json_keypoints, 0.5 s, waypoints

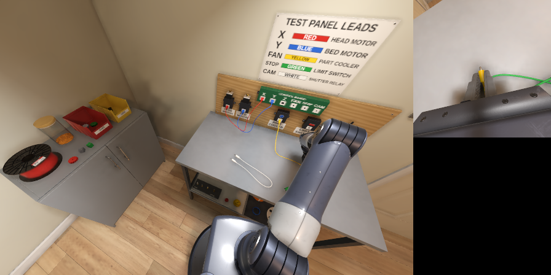R 526 -332 820, -26 -50 -82, -89 45 1, 12. Base. Camera 17 172 1537, 64 16 -75, 25 -97 0
{"arm": {"points": [557.3, -271.2, 918.2, 539.7, -339.0, 819.4, 511.6, -324.7, 819.7]}, "base": [0.0, 0.0, 0.000]}

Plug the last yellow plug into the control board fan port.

{"arm": {"points": [572.2, -258.6, 1002.9, 560.3, -317.5, 898.5, 541.1, -312.0, 899.5]}, "base": [0.1, 0.1, 0.000]}
